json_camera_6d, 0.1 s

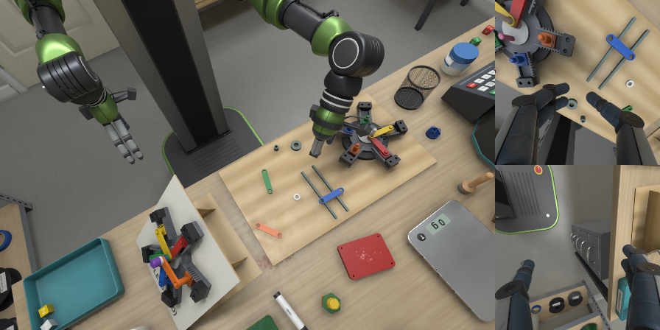R -314 -66 716, 22 63 75, 45 61 -65, 126, tips 0 -75 146, 12 74 147, -12 74 147. L 184 -51 668, 11 40 91, -52 80 -29, 25, tips 0 22 146, 12 -20 146, -12 -20 147. Base. Camera 697, -8 -42 -90
{"right": {"position": [-0.314, -0.066, 0.716], "rotation": [0.865, -0.481, 0.144, 0.449, 0.613, -0.650], "gripper": 0.126, "thumb": [0.000, -0.075, 0.146], "index": [0.012, 0.074, 0.147], "middle": [-0.012, 0.074, 0.147]}, "left": {"position": [0.184, -0.051, 0.668], "rotation": [0.846, 0.440, -0.299, -0.520, 0.804, -0.287], "gripper": 0.025, "thumb": [0.000, 0.022, 0.146], "index": [0.012, -0.020, 0.146], "middle": [-0.012, -0.020, 0.147]}, "base": [0.000, 0.000, 0.000]}

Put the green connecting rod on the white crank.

{"right": {"position": [-0.314, -0.066, 0.716], "rotation": [0.865, -0.481, 0.145, 0.449, 0.613, -0.650], "gripper": 0.126, "thumb": [0.000, -0.075, 0.146], "index": [0.012, 0.074, 0.147], "middle": [-0.012, 0.074, 0.147]}, "left": {"position": [0.114, -0.021, 0.675], "rotation": [0.582, 0.712, -0.393, -0.805, 0.575, -0.149], "gripper": 0.025, "thumb": [0.000, 0.022, 0.146], "index": [0.012, -0.020, 0.146], "middle": [-0.012, -0.020, 0.147]}, "base": [0.000, 0.000, 0.000]}
